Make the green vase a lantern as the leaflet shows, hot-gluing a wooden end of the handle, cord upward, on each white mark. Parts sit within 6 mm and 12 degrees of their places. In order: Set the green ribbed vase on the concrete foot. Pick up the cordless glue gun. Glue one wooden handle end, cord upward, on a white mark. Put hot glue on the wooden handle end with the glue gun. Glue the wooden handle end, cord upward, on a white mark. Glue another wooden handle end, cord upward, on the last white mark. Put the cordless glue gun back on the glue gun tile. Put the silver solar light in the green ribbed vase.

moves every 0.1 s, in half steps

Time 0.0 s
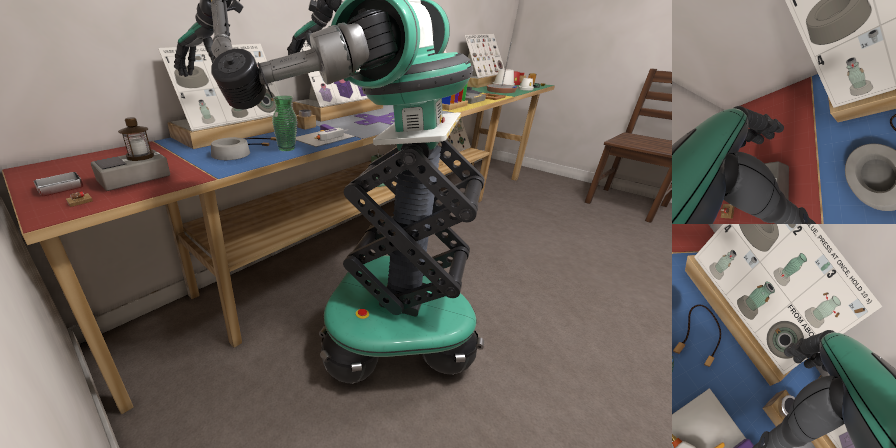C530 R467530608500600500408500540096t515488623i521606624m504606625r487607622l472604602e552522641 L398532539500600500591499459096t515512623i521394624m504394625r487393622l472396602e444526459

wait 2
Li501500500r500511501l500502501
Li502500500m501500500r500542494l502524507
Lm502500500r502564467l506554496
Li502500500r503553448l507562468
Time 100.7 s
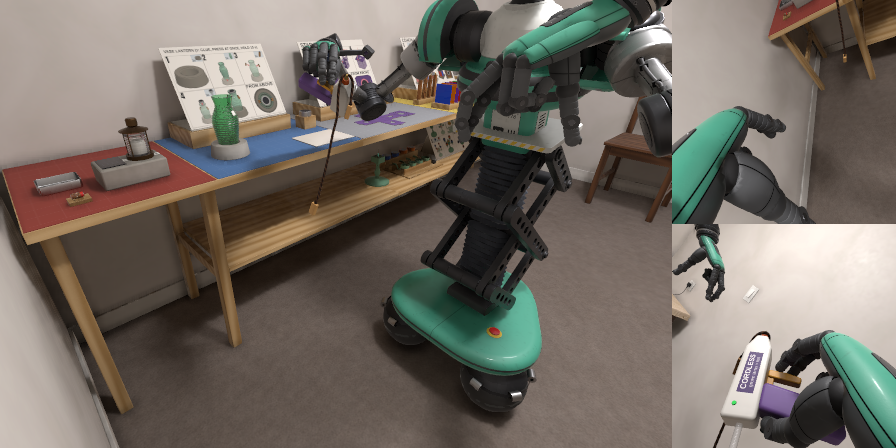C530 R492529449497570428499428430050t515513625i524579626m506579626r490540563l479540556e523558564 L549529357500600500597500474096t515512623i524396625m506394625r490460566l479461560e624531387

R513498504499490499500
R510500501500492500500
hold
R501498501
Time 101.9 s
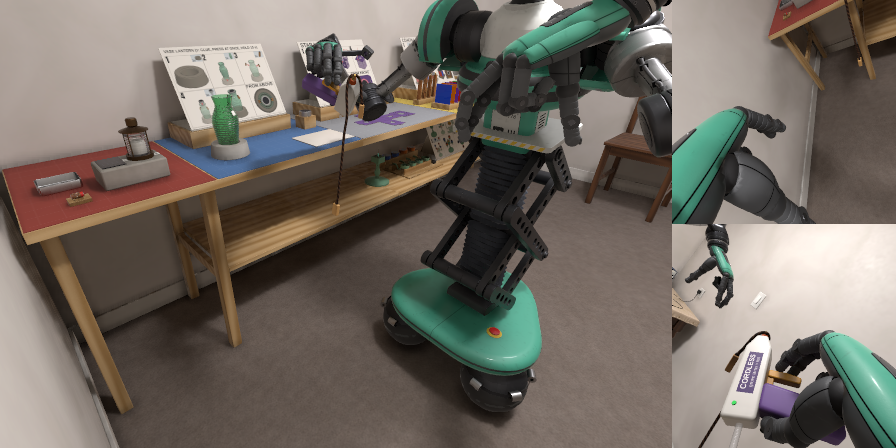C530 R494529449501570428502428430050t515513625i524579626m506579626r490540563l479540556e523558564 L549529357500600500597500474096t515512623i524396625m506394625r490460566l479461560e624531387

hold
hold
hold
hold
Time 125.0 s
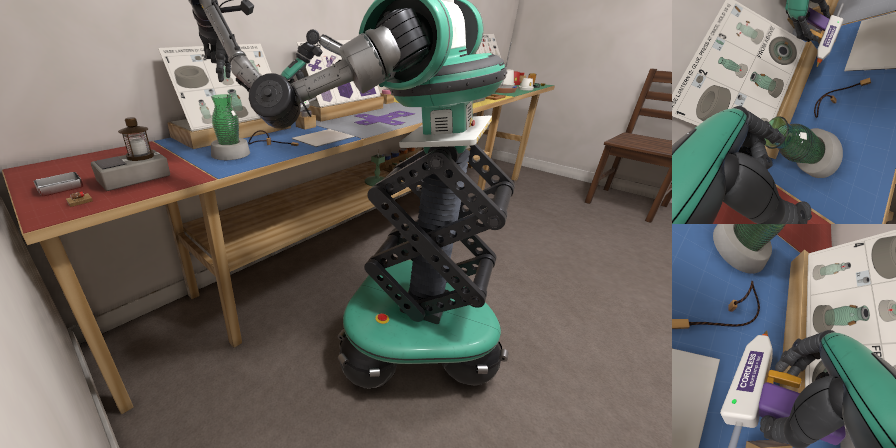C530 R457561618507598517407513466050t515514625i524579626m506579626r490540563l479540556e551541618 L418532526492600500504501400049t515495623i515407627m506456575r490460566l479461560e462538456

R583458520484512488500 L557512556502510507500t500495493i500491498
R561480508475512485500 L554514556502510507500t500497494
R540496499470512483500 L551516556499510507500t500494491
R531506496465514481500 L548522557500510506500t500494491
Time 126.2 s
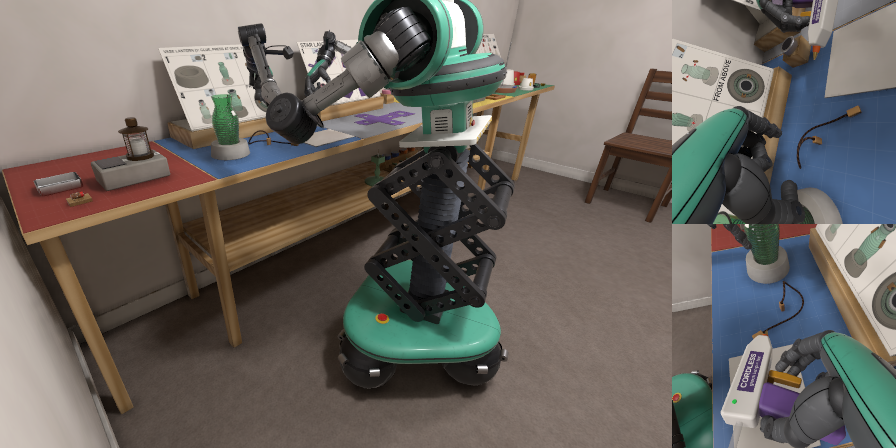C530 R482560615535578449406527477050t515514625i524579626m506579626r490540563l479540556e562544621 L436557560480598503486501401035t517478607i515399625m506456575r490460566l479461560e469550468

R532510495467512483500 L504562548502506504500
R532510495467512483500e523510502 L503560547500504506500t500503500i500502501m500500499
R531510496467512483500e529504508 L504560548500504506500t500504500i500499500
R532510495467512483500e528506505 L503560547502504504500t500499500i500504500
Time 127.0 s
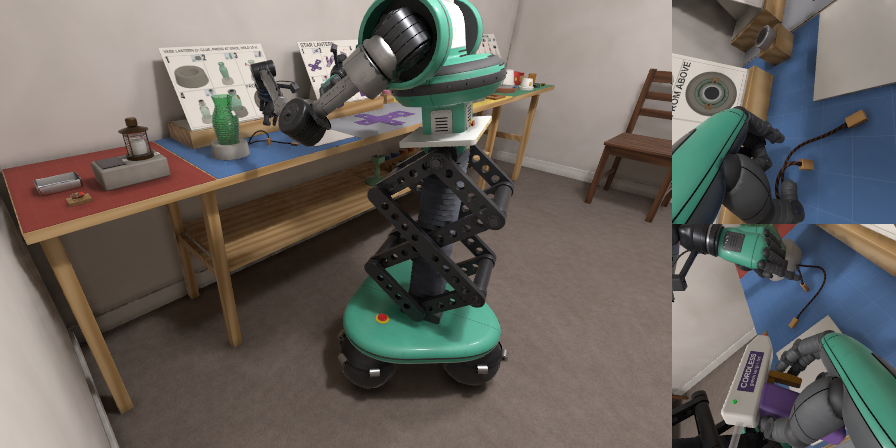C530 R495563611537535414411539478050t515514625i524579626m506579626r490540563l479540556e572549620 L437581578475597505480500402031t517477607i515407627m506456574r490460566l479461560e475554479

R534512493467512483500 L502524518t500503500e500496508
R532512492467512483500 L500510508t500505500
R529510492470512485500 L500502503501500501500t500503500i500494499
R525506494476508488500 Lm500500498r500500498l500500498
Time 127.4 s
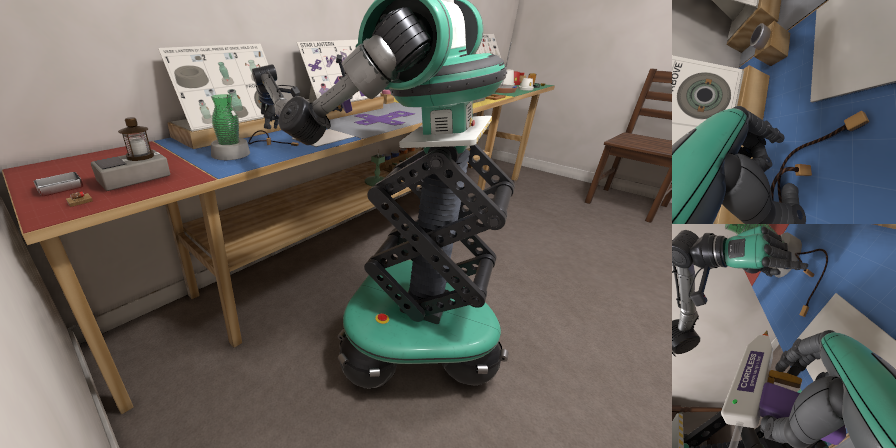C530 R501565609531511406413543476050t515514625i524579626m506579626r490540563l479540556e579553618 L437583580475597505479500402035t517481607i515405627m506456574r490460566l479461560e475554480

R518504495483506492500
R508502497491502495500 L500500497m500500497r500500498l500500498
Lr500499498
Ll500500499
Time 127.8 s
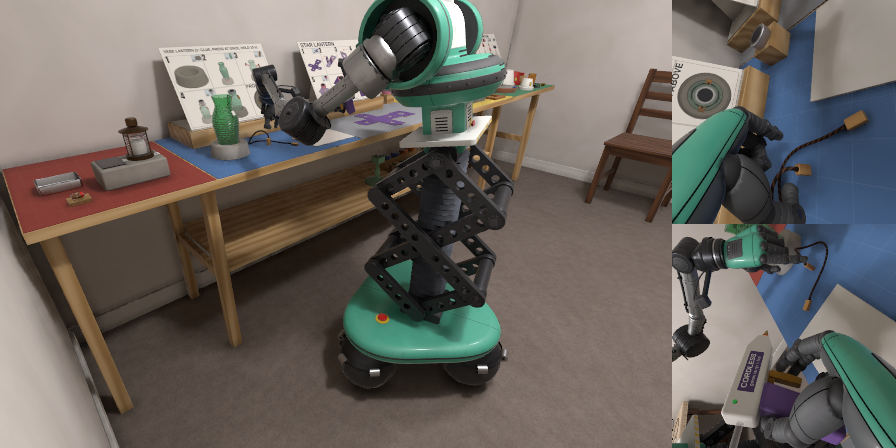C530 R503565609530504405414545475049t515514625i524579626m506579626r490540563l479540556e581554617 L437583580475597505479500402036t517481607i515403626m506456571r490459563l478461557e475554480

hold
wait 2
L501498501
L500498503
hold
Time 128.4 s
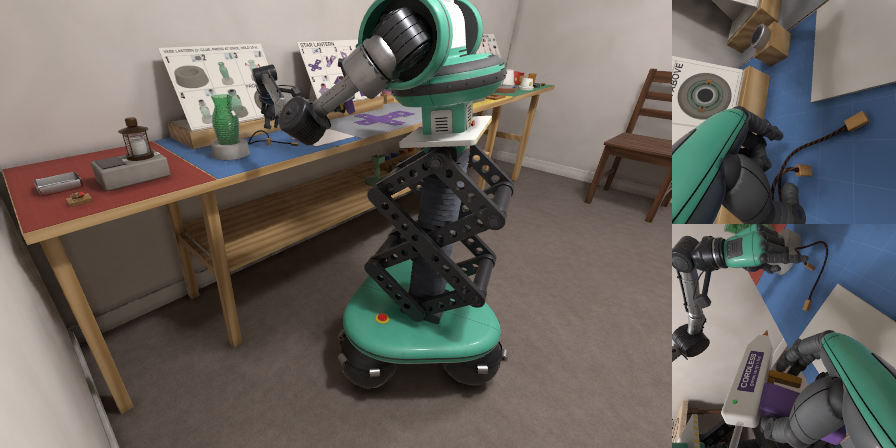C530 R503565609531505405414545475049t515514625i524579626m506579626r490540563l479540556e581554617 L437583580475597505479500402036t517481607i515403626m506456571r490459562l478461557e475554480

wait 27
Lt500498500m500500504r500501504l501500503
Lt500497500i499504499
Li499507499
Li500507498
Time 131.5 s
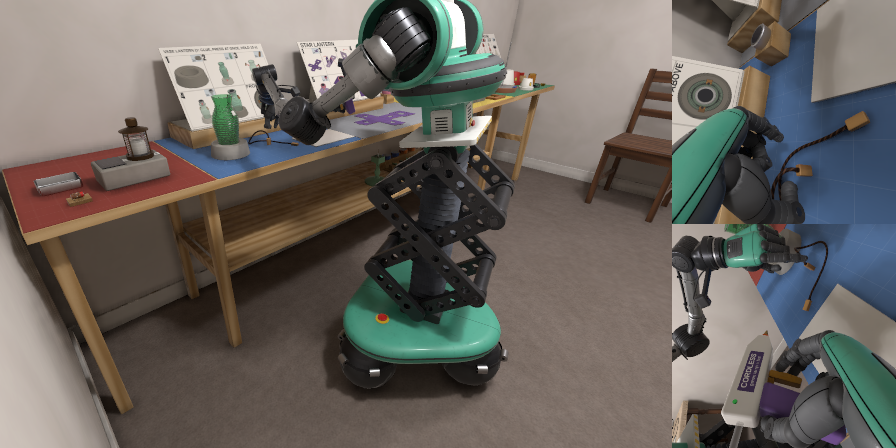C530 R503565609531505405414545475049t515514625i524579626m506579626r490540563l479540556e581554617 L437583580475597505479500402032t517478607i515408626m506456574r490460566l479461560e475554481

Li500508491
Li501511483
Lt499504500i501510484
Li501509490
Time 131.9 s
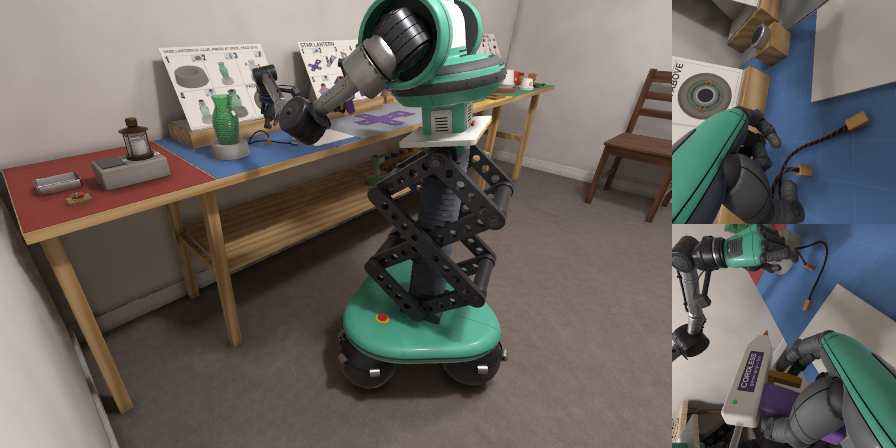C530 R503565609531505405414545475049t515514625i524579626m506579626r490540563l479540556e581554617 L437583580475597505479500402025t517478607i516421611m506456574r490460566l479461560e475554481

Li501510497
Lt500500499i500500501
Lt501499500i500500499
Lt501496500i501504500
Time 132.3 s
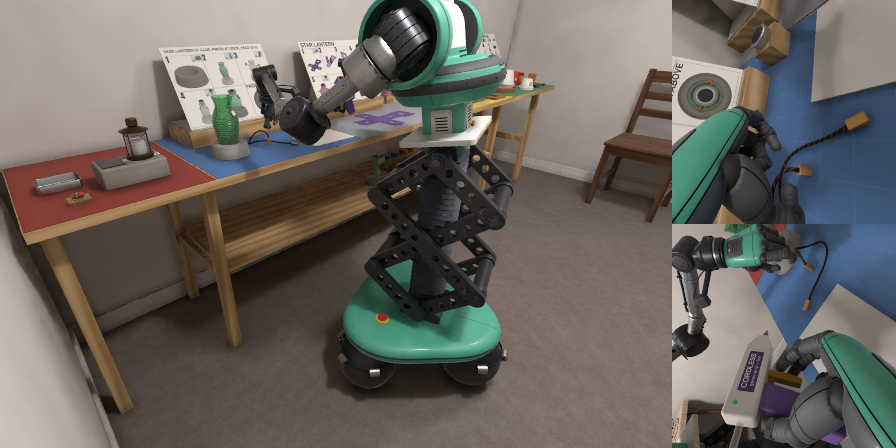C530 R503565609531505405414545475049t515514625i524579626m506579626r490540563l479540556e581554617 L437583580475597505479500402025t516481606i516425609m506456574r490460566l479461560e475554480

Lt501496500i501506499
hold
Lt500496500i500502500
Lt500497500
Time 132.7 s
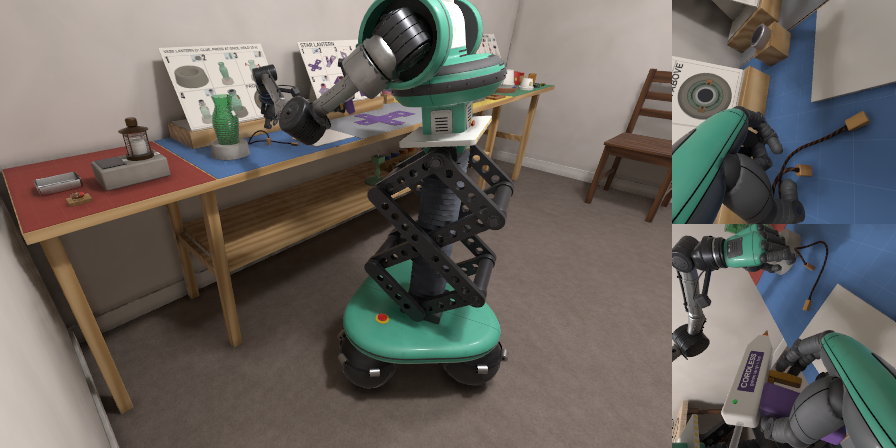C530 R503565609531505405414545475049t515514625i524579626m506579626r490540563l479540556e581554617 L437583580475597505479500402018t517477606i517431608m506456574r490460566l479461560e475554480

Lt499500500i500501500
Lt500499499i500504498m500500499r500500499l500500499
Lt501500500i500500499m499500500r499500500l500501500
Lt501499500i500499500
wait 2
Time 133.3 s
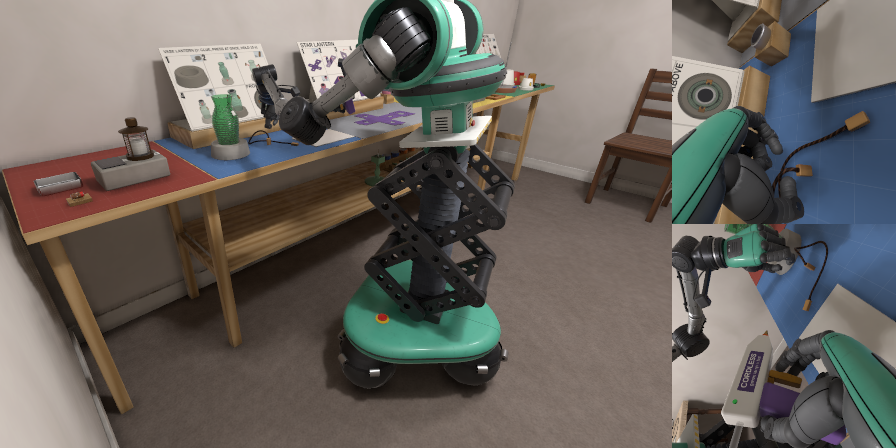C530 R503565609531505405414545475049t515514625i524579626m506579626r490540563l479540556e581554617 L437583580475597505479500402015t517474606i517432607m506456574r490460566l479461560e475554480

L500514492m501500500
L497532483
L495542479
L495540482
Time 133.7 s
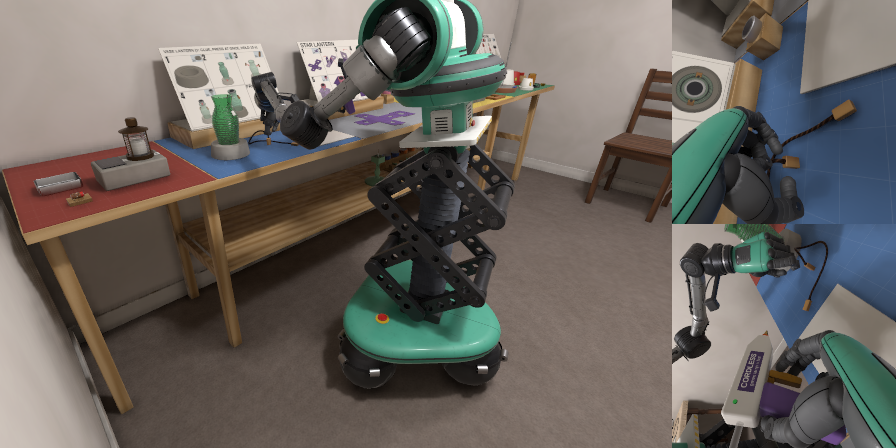C530 R503565609531505405414545475049t515514625i524579626m506579626r490540563l479540556e581554617 L436589577475597505479500402015t517474606i517432607m507456574r490460566l479461560e476556478

L495540490
L493540496
L490528505
L486514509
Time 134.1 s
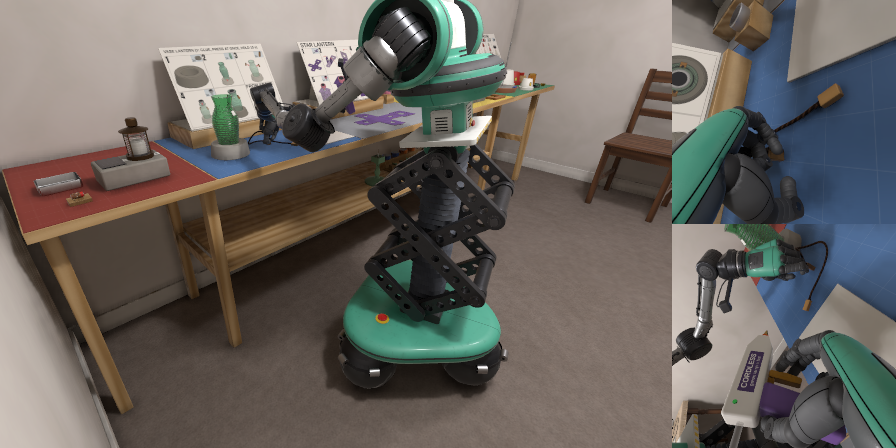C530 R503565609531505405414545475049t515514625i524579626m506579626r490540563l479540556e581554617 L434597577475597505479500402015t517474606i517432607m507456574r490460566l479461560e477558477

L485504510
L485500510
L485498508
L487494507
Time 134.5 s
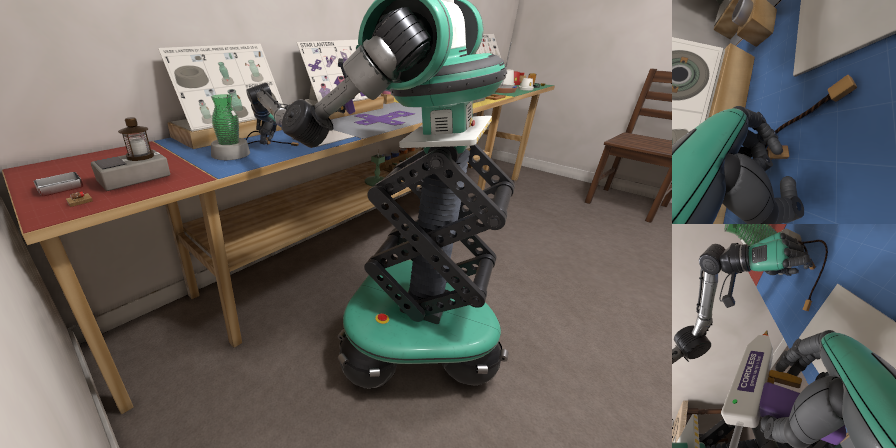C530 R503565609531505405414545475049t515514625i524579626m506579626r490540563l479540556e581554617 L431597579475597505479500402015t517474606i517432607m507456574r490460566l479461560e476556481

L493480504
L499464504500502500500
L503462511500512500500
L506468522500522500500
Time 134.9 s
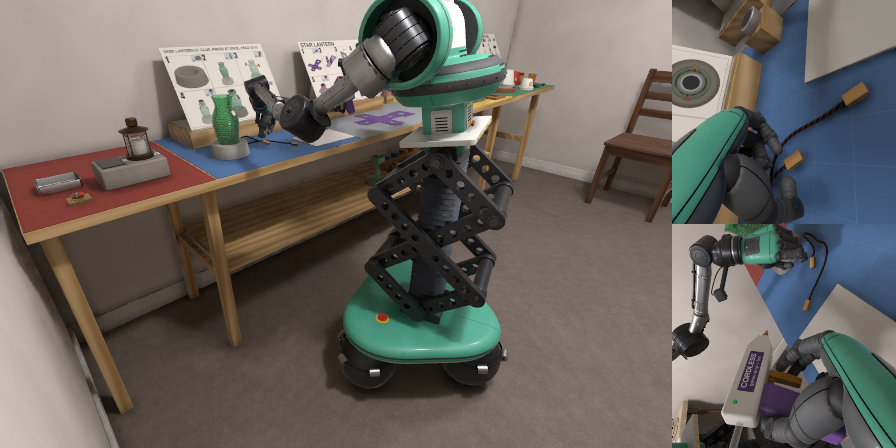C530 R503565609531505405414545475049t515514625i524579626m506579626r490540563l479540556e581554617 L431591581475597507474500403015t517474606i517432607m507456574r490460566l479461560e475553483

L505478527500524500500
L504486525500520500500
L503494514500512500500
hold
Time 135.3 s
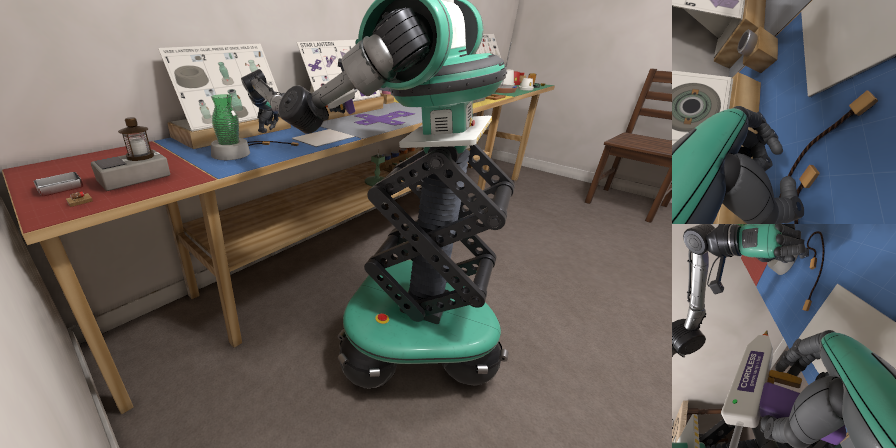C530 R503565609531505405414545475049t515514625i524579626m506579626r490540563l479540556e581554617 L432588586476597510462500407015t517474606i517432607m507456574r490460566l479461560e474549489

hold
L499498499
R500498500501500501500
R497500500507498507500
R493502502513494512500
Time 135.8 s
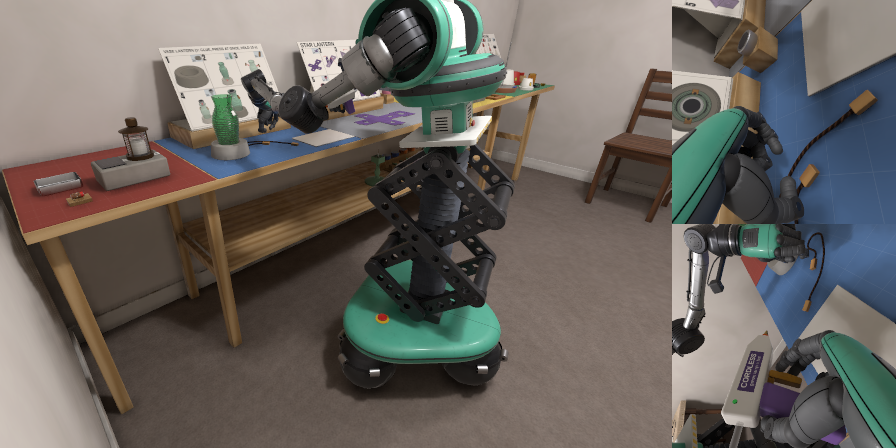C530 R503565609531507405414544475049t515514625i524579626m506579626r490540563l479540556e581554617 L431588585476597510463500407015t517474606i517432607m507456574r490460566l479461560e474549489

R489504500522490518500
R486504500526486522500
R486504500529486522500
R486506500530486523500
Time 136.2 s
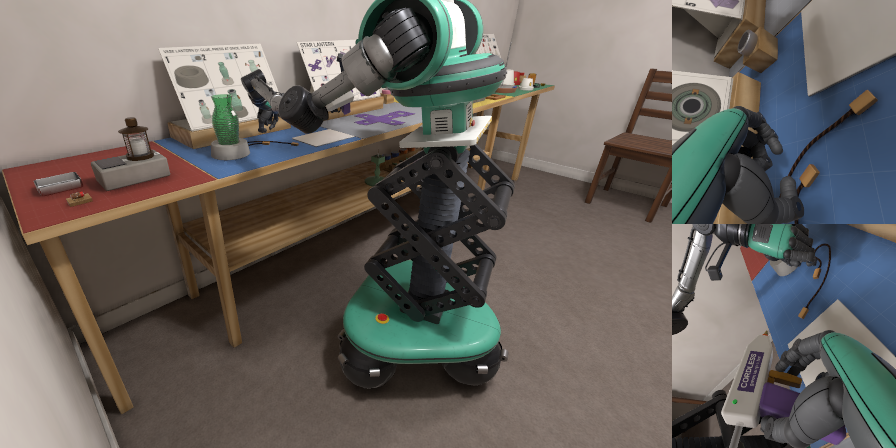C530 R500567609537528411410536474049t515514625i524579626m506579626r490540563l479540556e577553618 L431588585476597510463500407015t517474606i517432607m507456574r490460566l479461560e474549489

R486506500529486525500
R487506499529486525500
R487506499529486525500
R489506500530486523500
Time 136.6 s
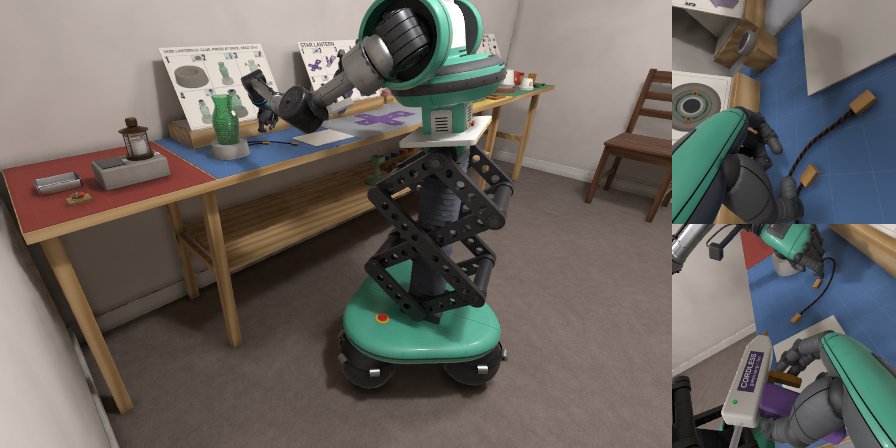C530 R497570610538552424408526472050t515514625i524579626m506579626r490540563l479540556e576552619 L431588585476597510463500407015t517474606i517432607m507456574r490460566l479461560e474549489

R487506499530488523500
R487506499529488525500
R487506499528486523500
R490506499529486522500
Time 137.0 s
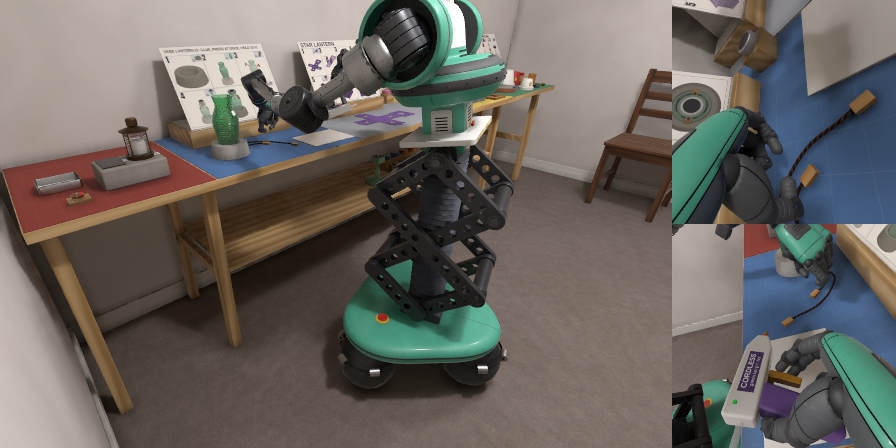C530 R495573610534573440407516467050t515514625i524579626m506579626r490540563l479540556e577551620 L431588585476597510463500407015t517474606i517432607m507456574r490460566l479461560e474549489

R489508498530486523500
R489508498529486525500
R490508499529486525500
R490508499529486525500
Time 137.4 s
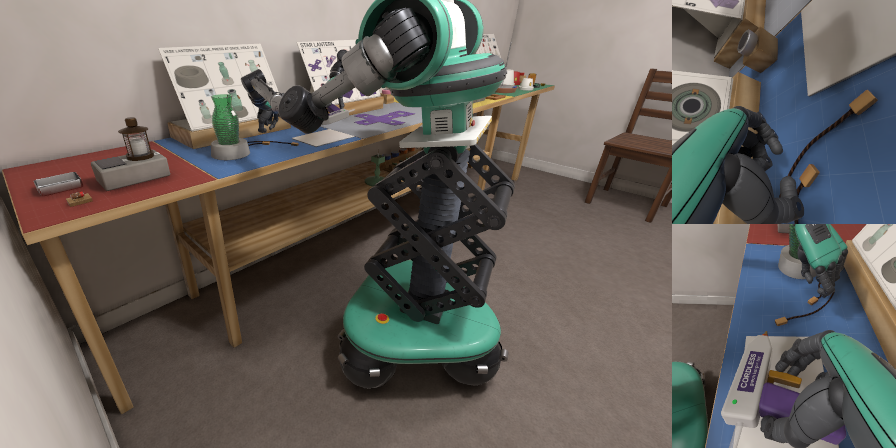C530 R492575611525589461409509461050t515514625i524579626m506579626r490540563l479540556e579551620 L431588585476597510463500407015t517474606i517432607m507456574r490460566l479461560e474549489

R489508498528486523500
R489508498528486523500
R491510497529486525500
R491512497529486525500
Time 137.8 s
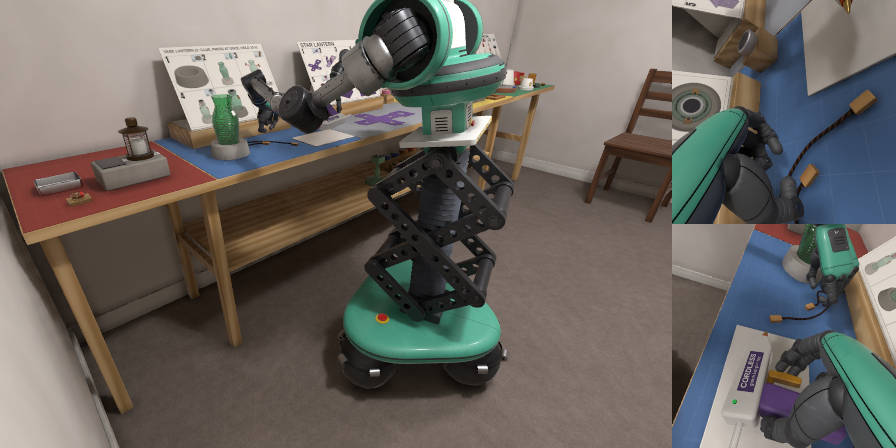C530 R489578611512598483412502453050t515514625i524579626m506579626r490540563l479540556e583551620 L431588585476597510463500407015t517474606i517432607m507456574r490460566l479461560e474549489

R491522497526488522500
R493534499522490518500
R496540499514494511500
R499538499
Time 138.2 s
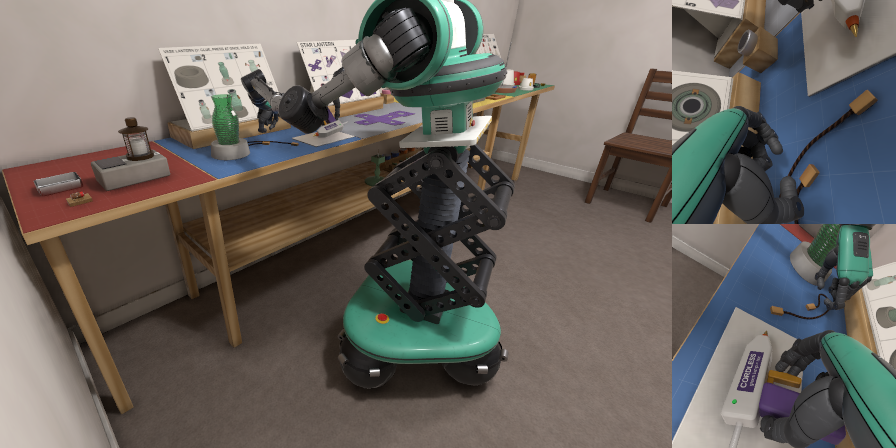C530 R487584612500600499415500447050t515514625i524579626m506579626r490540563l479540556e587553618 L431588585476597510463500407015t517474606i517432607m507456574r490460566l479461560e474549489

R501532499
R501524499
R500518500
R500518500
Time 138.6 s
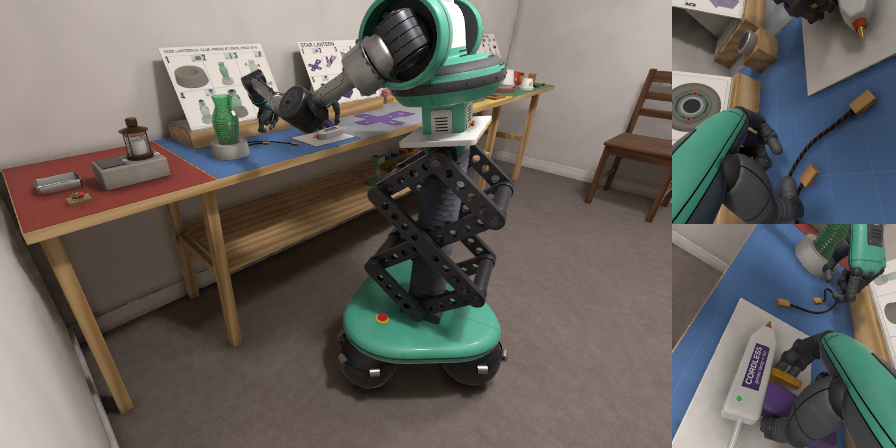C530 R487590612500600499415500447050t515514625i524579626m506579626r490540563l479540556e588554617 L431588585476597510463500407015t517474606i517432607m507456574r490460566l479461560e474549489

R501518499
R501516499
R500510500
hold
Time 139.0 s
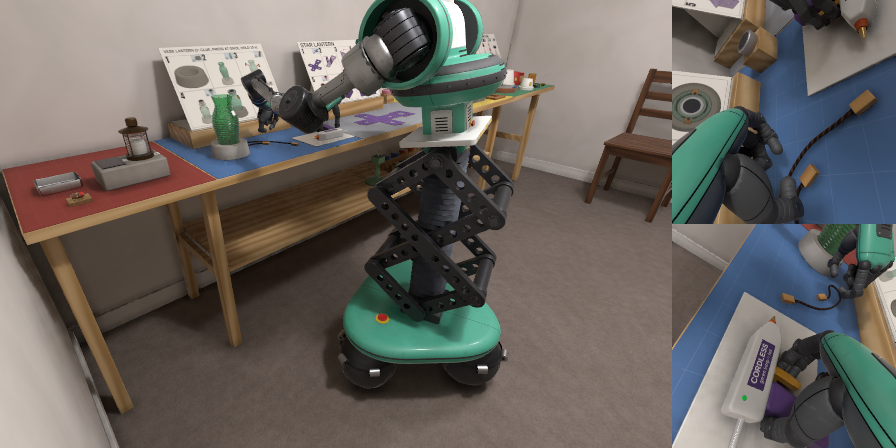C530 R487593612500600499415499447050t516514625i524579626m506579626r490540563l479540556e588555616 L431588585476597510463500407015t517474606i517432607m507456574r490460566l479461560e474549489

hold
hold
Rt500511499i499495499m501495499
Rt500517498i499493499m501493498r500501498l500500499
Rt501521497i499491499m500491498r500500497l500500498
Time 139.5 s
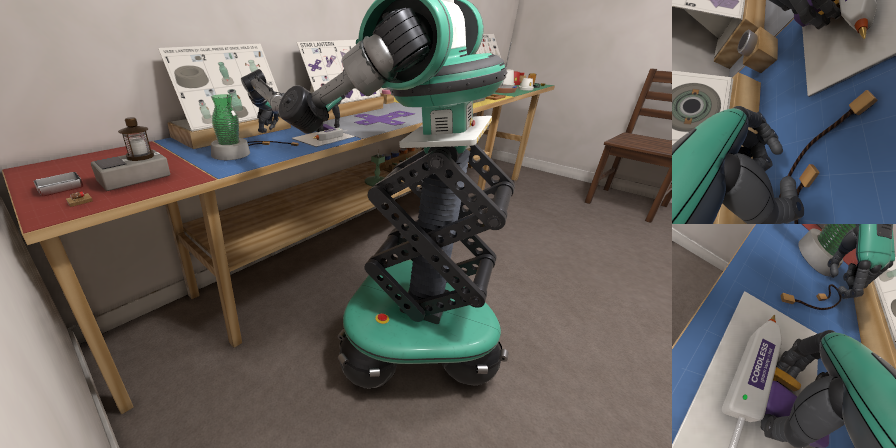C530 R487593612500600499415500447045t515517624i524577625m506577625r490541562l479540556e588555616 L432588585476597510463500407015t517474606i517432607m507456574r490460566l479461560e474549489

Ri499492499m500492498
Rt501517497i499492499m500492498r500500497l501501498
Rt501515497l501501498
Rr500501497l500501498
hold
Rt500512498i499494499l500501498
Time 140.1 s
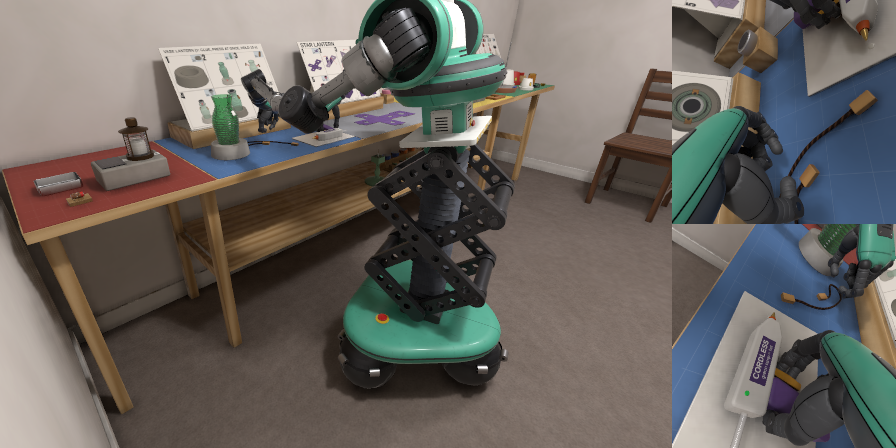C530 R487593612500600499415500447041t516520624i523576625m506576625r490541557l478541552e588555616 L431588585476597510463500407015t517474606i517432607m507456574r490460566l479461560e474549489

Rt500509499i500495499m500495499r499501499
Rt500506499i500497499m500496499
Rt500505499m500497499r499501499
Rt500505499i499497500m500497499r500501501l500499501
Rt500505499i499497500r500500502
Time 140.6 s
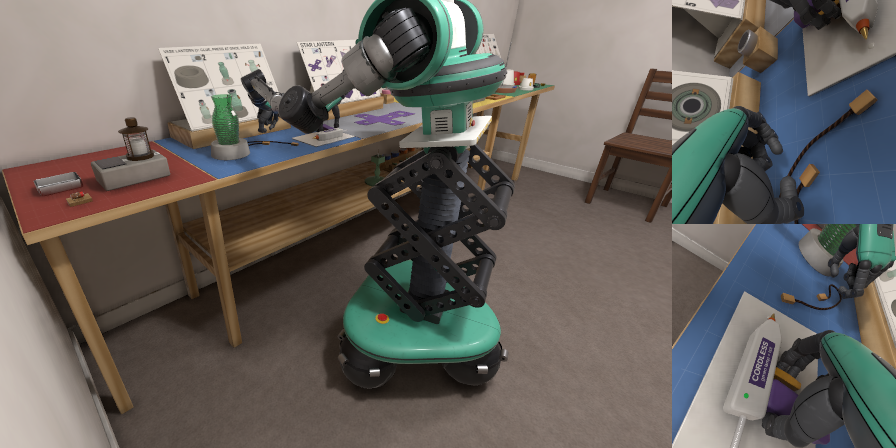C530 R487593612500600499415500447045t515517624i524577625m506578625r490542556l478542551e588555616 L431588585476597510463500407015t517474606i517432607m507456574r490460566l479461560e474549489

Rt501505500i500498500m500497500l500499502
Rr500499502l501499502
Rt501505500r500499502l501499502
Rr500499502l501499502
Rr500500502 L500506500500494500500
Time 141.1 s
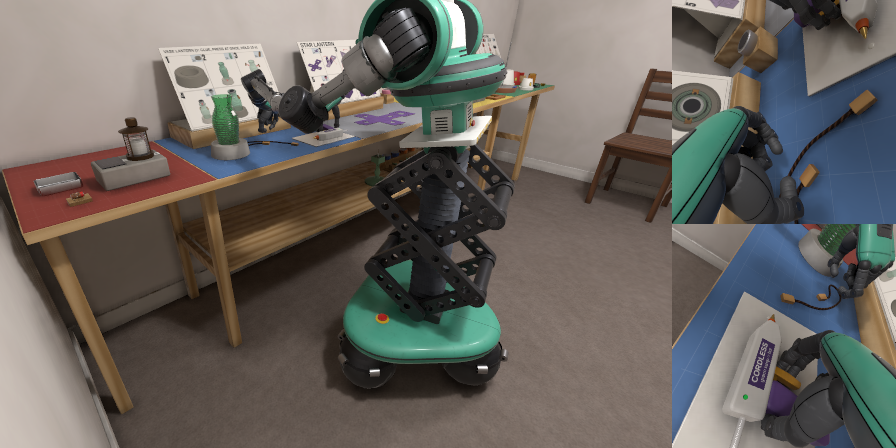C530 R487593612500600499415500447048t515516625i524578625m506579626r490541560l479540554e588555616 L431588585476597510463500407015t517474606i517432607m507456574r490460566l479461560e474549489

L499516501500484500500
Rr500500501l500500501 L497526500500476500500
Rm500497499 L494532500500470500500
Rt501505499l500500501 L494536500500470500500
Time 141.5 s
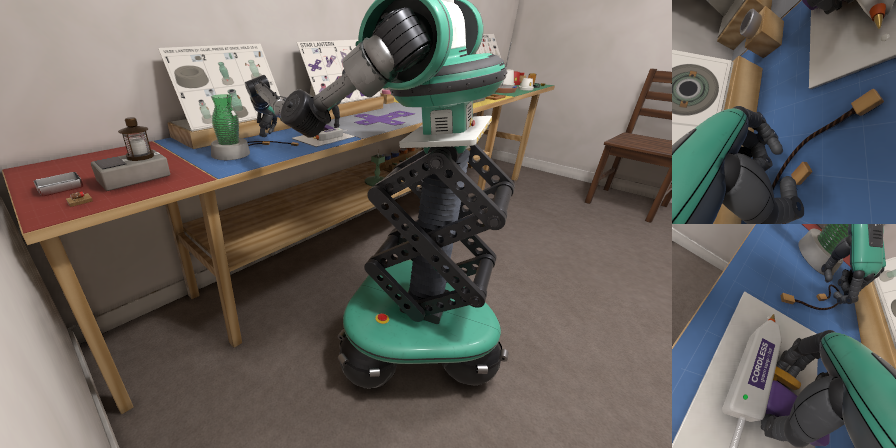C530 R487593612500600499415500447048t515516625i524578625m506579626r490541561l479540555e588555616 L431593585475597506477500403015t517474606i517432607m507456574r490460566l479461560e475551487

Rr500500501 L493540502500478500500
L493536502501488501500
L492530500
L496518499
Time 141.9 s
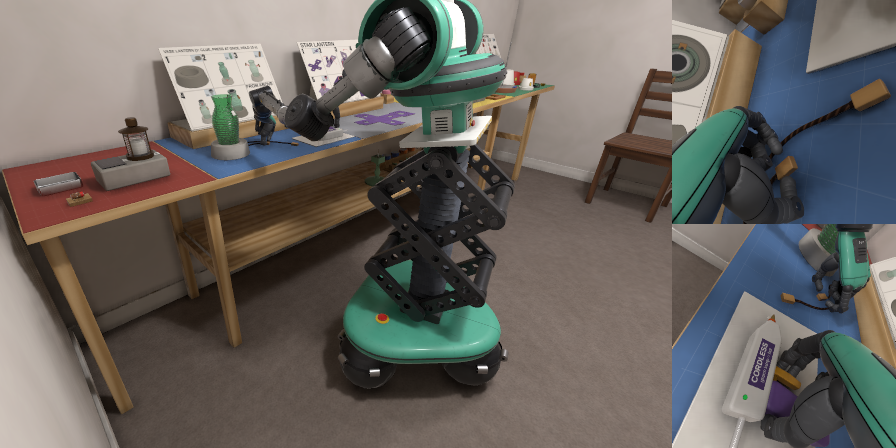C530 R487593612500600499415500447048t516515624i524578625m506579625r490541562l478540556e588555616 L429601585475597503488500401015t517474606i517432607m507456574r490460566l479461560e477554488

L499508499500500500500
hold
Li500500501
L500504500t500499500
Lt500495500i500504501
hold
